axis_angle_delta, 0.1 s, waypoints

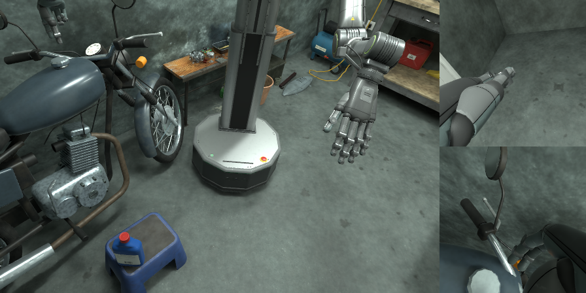R 336 -795 1007, 13 10 -99, -79 -59 -16, 79, tips 17 7 148, 29 104 149, 7 104 149, -12 48 77, -26 47 70. L 733 162 1000, -15 -23 -96, -98 14 12, 35, tips 66 -124 88, 32 -171 115, 6 -182 122, -21 -172 116, -47 -147 101. Camera 1373 -192 1527, -71 4 -70, -3 100 9

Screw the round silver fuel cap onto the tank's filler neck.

right position: 0.1 0.1 0.3; rotation: 0.13 -0.01 0.99 1.3; gripper: 7.9; thumb: 0.0 0.0 0.0; middle: 0.0 0.0 0.0; ring: 0.0 0.0 0.1; little: 0.1 0.0 0.1
left position: 0.1 0.0 0.0; rotation: 0.05 0.73 -0.68 0.3; gripper: 3.6; thumb: 0.0 0.0 0.0; index: 0.0 0.0 0.0; middle: 0.0 0.1 0.1; ring: 0.0 0.0 0.0; little: 0.0 0.0 0.0
